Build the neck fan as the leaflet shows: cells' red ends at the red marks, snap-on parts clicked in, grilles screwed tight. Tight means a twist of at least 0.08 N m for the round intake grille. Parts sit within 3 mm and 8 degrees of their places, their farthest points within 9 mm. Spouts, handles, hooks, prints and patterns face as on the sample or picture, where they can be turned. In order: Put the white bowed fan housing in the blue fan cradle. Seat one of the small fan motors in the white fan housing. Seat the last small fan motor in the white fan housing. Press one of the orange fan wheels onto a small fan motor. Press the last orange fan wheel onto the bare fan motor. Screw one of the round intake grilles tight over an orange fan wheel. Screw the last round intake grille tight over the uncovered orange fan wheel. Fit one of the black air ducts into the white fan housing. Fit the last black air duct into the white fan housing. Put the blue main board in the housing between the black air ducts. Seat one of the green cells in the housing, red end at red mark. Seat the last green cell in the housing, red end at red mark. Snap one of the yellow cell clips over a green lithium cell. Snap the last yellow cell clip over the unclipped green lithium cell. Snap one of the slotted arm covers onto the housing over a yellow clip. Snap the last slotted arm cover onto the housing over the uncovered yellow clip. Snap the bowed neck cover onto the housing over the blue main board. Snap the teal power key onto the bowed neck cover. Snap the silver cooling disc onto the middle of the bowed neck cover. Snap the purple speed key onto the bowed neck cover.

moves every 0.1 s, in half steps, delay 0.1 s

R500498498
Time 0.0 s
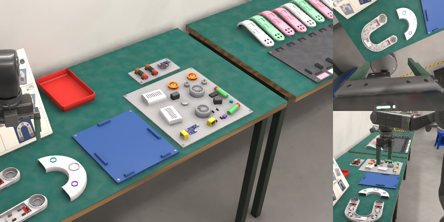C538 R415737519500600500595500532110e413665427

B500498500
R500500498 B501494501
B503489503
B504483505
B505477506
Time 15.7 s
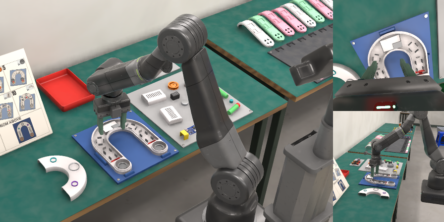C538 R473797607500600500591500541066e521676557

R580498595500510500500
R580500595500510500500
R580498595502510500500
R580498595502510498500
R578498594502512498500
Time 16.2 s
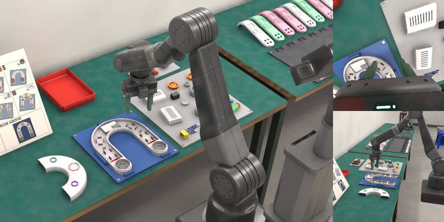C538 R495797633499600500595501532066e528678571

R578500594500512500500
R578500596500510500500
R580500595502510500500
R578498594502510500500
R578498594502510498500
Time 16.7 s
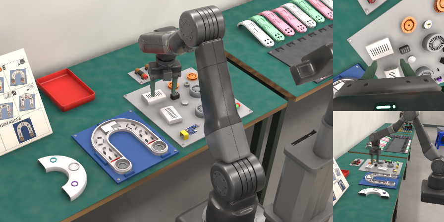C538 R516797660499600500597501523066e536684587

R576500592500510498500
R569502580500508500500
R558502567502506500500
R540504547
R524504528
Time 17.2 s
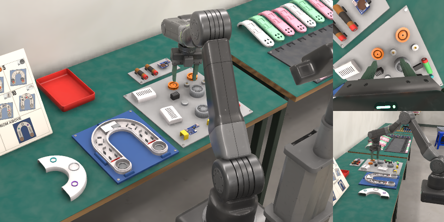C538 R535797683500600500599500515066e543694602

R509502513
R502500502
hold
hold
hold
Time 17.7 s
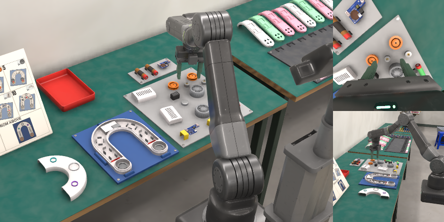C538 R538798687500600500599500515066e544697605

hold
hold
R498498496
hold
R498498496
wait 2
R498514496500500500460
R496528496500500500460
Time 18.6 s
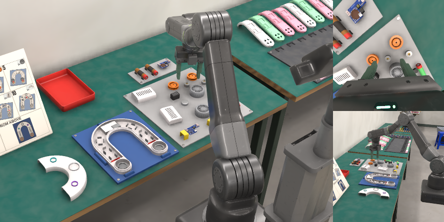C538 R538798687500600500599500515066e544696605

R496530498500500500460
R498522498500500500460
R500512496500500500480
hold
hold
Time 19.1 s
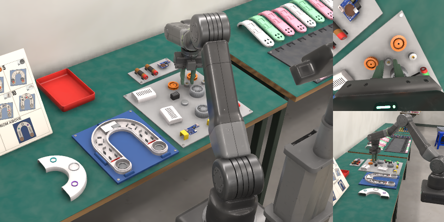C538 R537805687500600500599500515026e543699607

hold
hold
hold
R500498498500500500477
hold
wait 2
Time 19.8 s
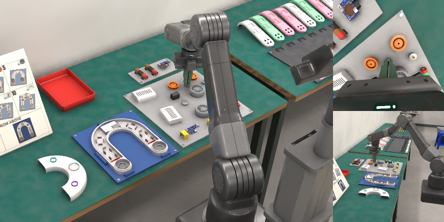C538 R537805686500600500599500515003e543699607

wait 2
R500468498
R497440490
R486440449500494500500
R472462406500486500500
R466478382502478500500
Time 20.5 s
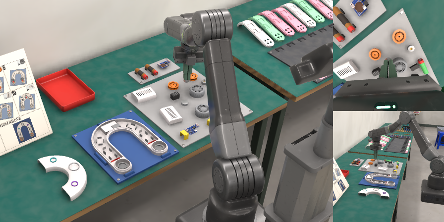C538 R535795680500600500598500518002e544693601

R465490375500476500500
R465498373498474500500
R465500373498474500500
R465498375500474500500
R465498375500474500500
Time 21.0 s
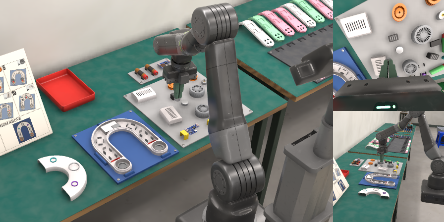C538 R526794646500600501592500540002e542677578

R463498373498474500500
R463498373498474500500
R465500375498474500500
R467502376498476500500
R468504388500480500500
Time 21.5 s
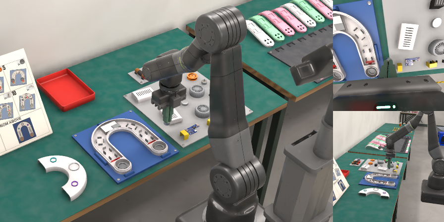C538 R516794612500600500579499561002e543669556

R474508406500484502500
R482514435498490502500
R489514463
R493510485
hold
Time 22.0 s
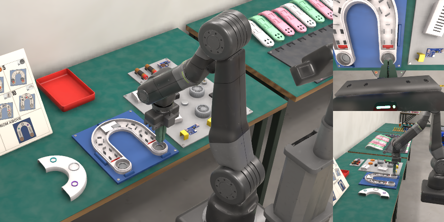C538 R511797593500600500572500569002e545666546

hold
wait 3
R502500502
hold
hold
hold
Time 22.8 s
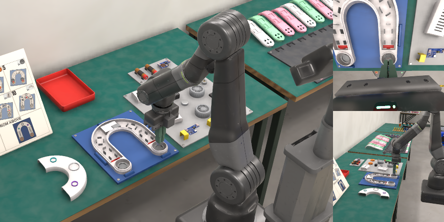C538 R511797593500600500573500569002e544666546

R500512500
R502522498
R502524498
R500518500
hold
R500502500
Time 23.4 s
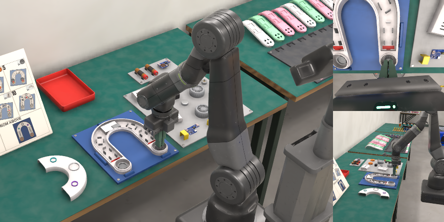C538 R511802593500600500573500569002e541667549

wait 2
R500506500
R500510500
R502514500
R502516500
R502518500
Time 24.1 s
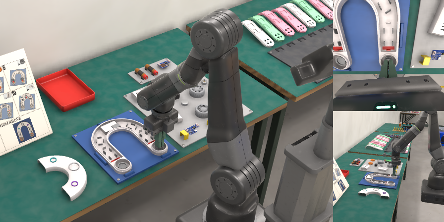C538 R511802593499600500573500569002e540668549

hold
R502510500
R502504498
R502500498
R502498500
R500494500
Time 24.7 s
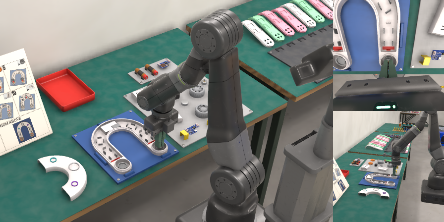C538 R511802593499600500573500569002e540668549

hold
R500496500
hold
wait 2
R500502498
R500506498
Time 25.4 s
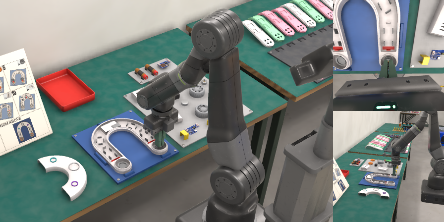C538 R511802594500600500573500569002e541667549

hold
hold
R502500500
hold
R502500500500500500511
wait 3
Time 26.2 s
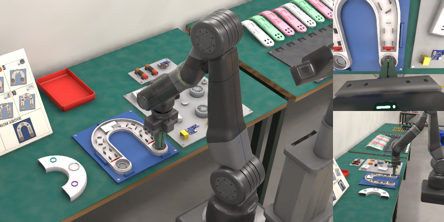C538 R511802593500600500573500569003e540668549

hold
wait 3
R500496500
R500494500
R500494500
hold
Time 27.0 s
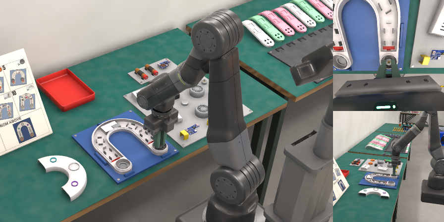C538 R511802593500600500573500569013e541667549

hold
hold
R502486498500500500509
R504474506
R519470538500504500500
R535472575500510500500
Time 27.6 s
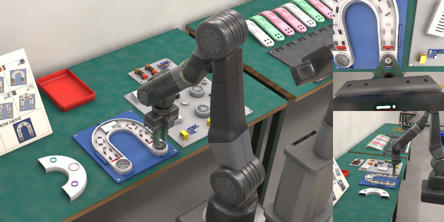C538 R512798595500600500573500569022e543667547

R545482601500516500500
R552492612500520498500
R554498618500524498500
R554500618502524500500
R554500618502524500500
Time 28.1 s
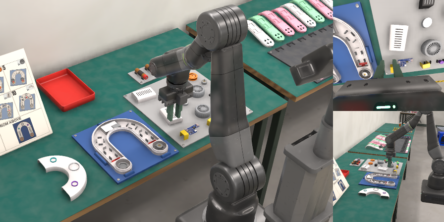C538 R524795623500600499584501555022e544669560

R554500618502524498500
R554500618502524498500
R554500618500522500500
R554500618500522500500
R552500616502524500500
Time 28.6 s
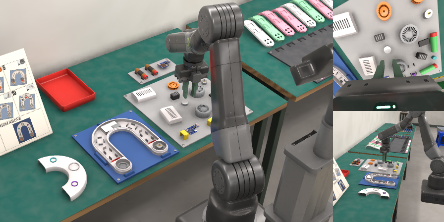C538 R539795656499600499593501536022e546678581

R552500614502524500500
R552500612502522500500
R547506602502518498500
R539510585502514498500
R527514556
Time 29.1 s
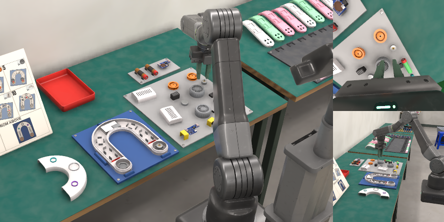C538 R552796686500600500599500517022e551692602

R515516531
R505510512
R500502502
hold
hold
hold
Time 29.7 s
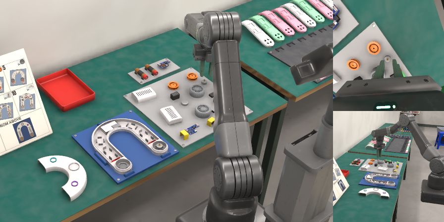C538 R555799692500600500599500515022e552699609

hold
hold
R500496496
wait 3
R498514496
R496530496
R496532496
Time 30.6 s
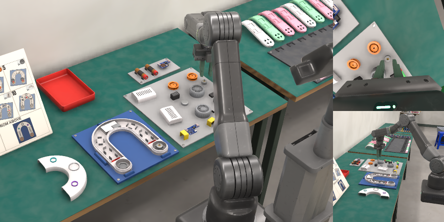C538 R555800692500600500599500515022e552699609

R498522496
R500510498
hold
hold
hold
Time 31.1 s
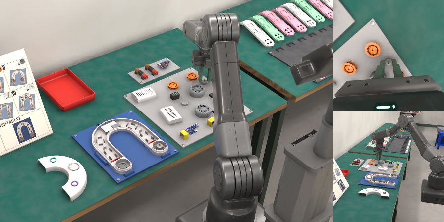C538 R555805692500600500599500515022e551701611

R500498498500500502478
hold
hold
hold
hold
hold
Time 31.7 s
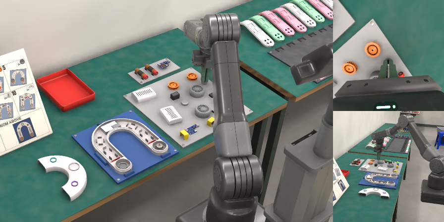C538 R555805692499600500599501515003e552701611

hold
hold
R500480498
R495462492
R479452464500496500500
R462454433500490498500
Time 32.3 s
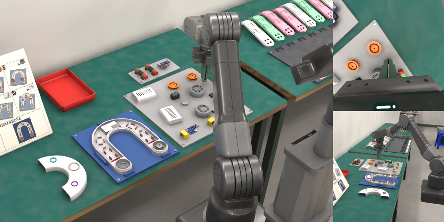C538 R554800691499600500599501515003e552699609

R448468410500482498500
R439484399500474500500
R437494393500470500500
R437498393500470500500
R437500393498470500500
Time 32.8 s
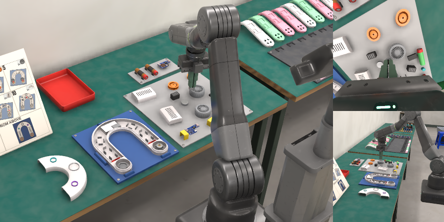C538 R539795665500600501593499536003e546684591

R439498393498468500500
R439498395498468502500
R437498395500470502500
R437498393500470500500
R439498393498470500500
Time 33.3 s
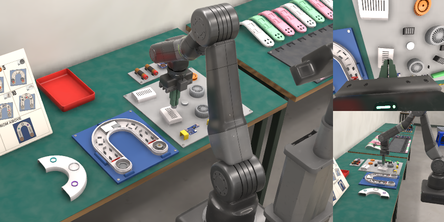C538 R522795637500600501579500561003e542675573

R439498395498470500500
R439498395500470500500
R437498393500470502500
R437498395498470502500
R437500395498470500500
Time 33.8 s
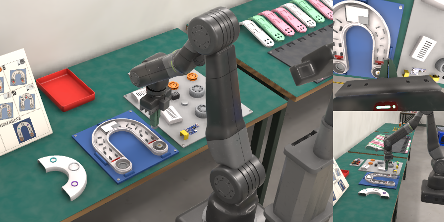C538 R505795608500600501559499581003e539669555

R437500395498470500500
R439500395498470502500
R439500399498470502500
R444502410500478500500
R453506424500488500500
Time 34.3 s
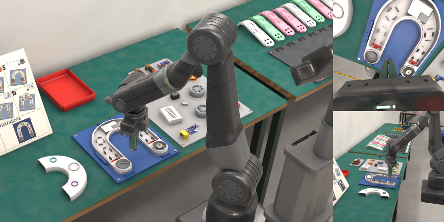C538 R489795580500600501534499594003e537667542

R467510447498494500500
R481510469
R491506487
hold
hold
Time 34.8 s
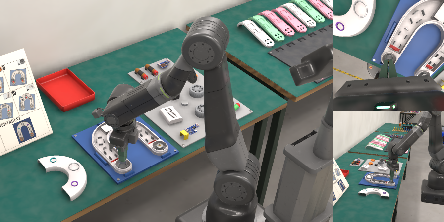C538 R482797570500600500530500595003e533668538

hold
hold
hold
R502500504
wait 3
R502512500
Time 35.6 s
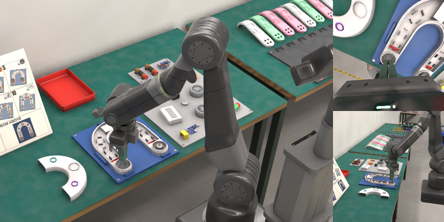C538 R482797571500600500530500595003e533668539

R504522500
R502522500
R502518500500500502500
R502510500
hold
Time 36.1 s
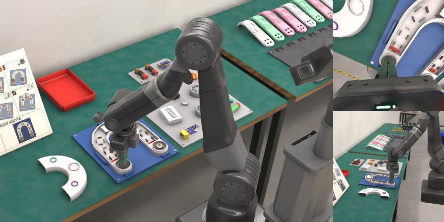C538 R483802570500600500530500595003e529669540

hold
R500504500
R500510500
R500512500
R502516500
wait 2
R502510500
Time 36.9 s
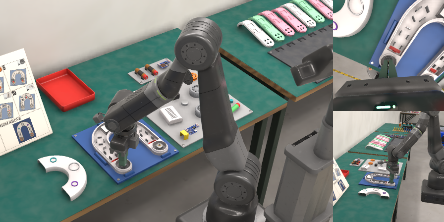C538 R483802570500600500530500595003e529670540

R502504500
R502502500
R502498500
R502496500
R500494500
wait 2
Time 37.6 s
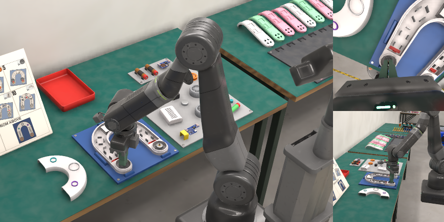C538 R483802570500600500530500595003e529669540

R502498500
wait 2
R502504500
R502508500
R500506500
hold
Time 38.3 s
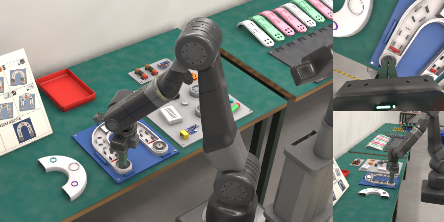C538 R483802570500600500530500595003e529670540

hold
R502504500500500500511
hold
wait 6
R500498500
R500492500
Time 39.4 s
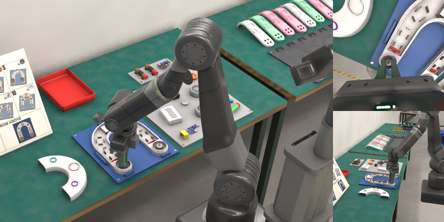C538 R483802570500600500530500595014e529670540

R502492500
hold
hold
hold
R500486500500500500540
R503474508
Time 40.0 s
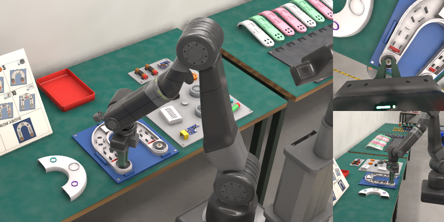C538 R483801570500600500530500595014e530669540

R518470541500506500500
R531472578500512500500
R541482603500520500500
R544492617500528500500
R547498622500532500500
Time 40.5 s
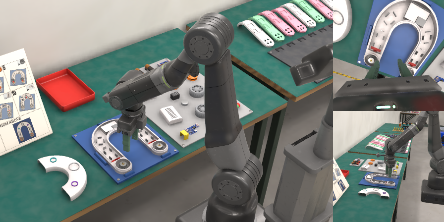C538 R489795588500600500541500591054e535668544

R547500622502532500500
R547500622502532498500
R547500622502532498500
R549500622502532500500
R549500622502532500500
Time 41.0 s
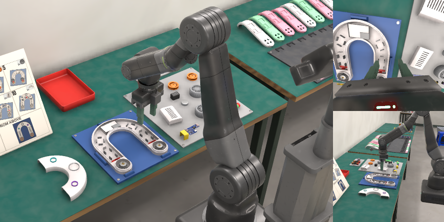C538 R501795621500600500566500575054e534672560

R547500622500532500500
R546500620500532500500
R546500620502532498500
R546500620502532498500
R546502620502530500500
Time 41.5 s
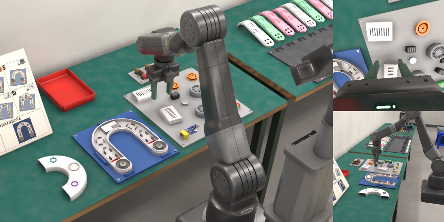C538 R513795654500600499585500552054e535681580

R544504617502530500500
R539510603502524500500
R533518585502518500500
R523524554
R510526527
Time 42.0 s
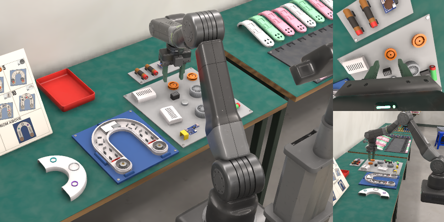C538 R524798682500600500595500532054e537694600

R503516508
R500504500500500500500
hold
hold
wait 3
R498496496
